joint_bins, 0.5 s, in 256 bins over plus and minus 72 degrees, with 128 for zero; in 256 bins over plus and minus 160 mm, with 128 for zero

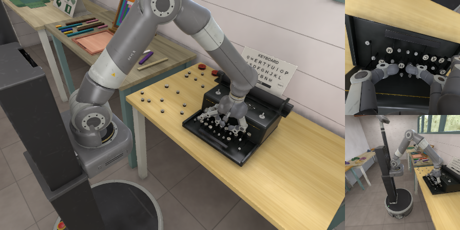R joints 19 30 -11 106 2 52 -157, 546 -227 75, 6 7 -100, -24 97 5, 15, tips 0 -21 158, 30 121 160, 0 18 160, -30 117 164. Torso joints 683. Base. Camera -136 -576 784, 52 53 -67, 74 -67 5

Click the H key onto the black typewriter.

127 132 127 122 122 138 127 0 128 134 128 128 130 126 128 121 128 128 130 127 128 128 128 128
